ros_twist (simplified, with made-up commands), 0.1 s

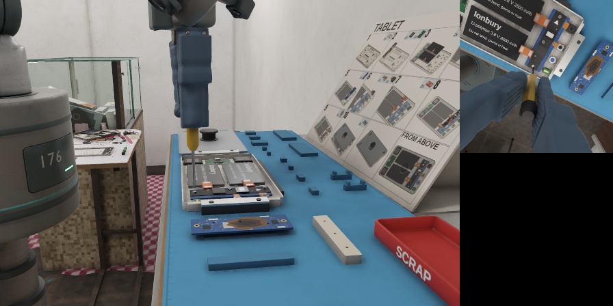R 533 -215 127, 0 0 -100, 53 -85 0, 12. Base. Camera 675 -641 203, -21 94 -26, 98 22 0

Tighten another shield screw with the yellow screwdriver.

twist: {linear: {x: 0.012, y: 0.006, z: 0.004}, angular: {x: -0.03, y: 0.05, z: 2.27}}
gripper: {position: 0.003}
cmd_vel: {linear: {x: 0.000, y: 0.000}, angular: {z: 0.00}}
